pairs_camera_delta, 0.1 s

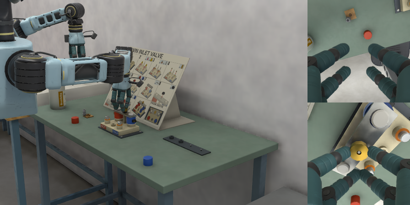R -138 19 1748, -8 95 29, -30 25 -92, 18, tips 18 -17 130, 19 18 130, -19 7 130, -19 -4 131. L -331 -173 1824, 1 96 27, 35 25 -90, 24, tips 19 20 131, 19 -20 131, -19 -19 131, -19 19 131. Base. Camera 1354, -1 -96 -27

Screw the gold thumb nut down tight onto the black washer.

R: position x=+6 y=-2 z=+8 rotation rx=+0.1 ry=+34.2 rz=+9.5 grip=-15 thumb thumb_x=+0 thumb_y=+13 thumb_z=-5 index index_x=+0 index_y=-18 index_z=-7 middle middle_x=+0 middle_y=-19 middle_z=-10 ring ring_x=+0 ring_y=+20 ring_z=-11 | L: position x=+0 y=+0 z=+0 rotation rx=+0.1 ry=+0.0 rz=+0.0 grip=+1 thumb thumb_x=+0 thumb_y=+0 thumb_z=+1 index index_x=+0 index_y=+0 index_z=+0 middle middle_x=+0 middle_y=+0 middle_z=+0 ring ring_x=+0 ring_y=+0 ring_z=+0 | base forward=+0 left=+0 turn_left=+0.0
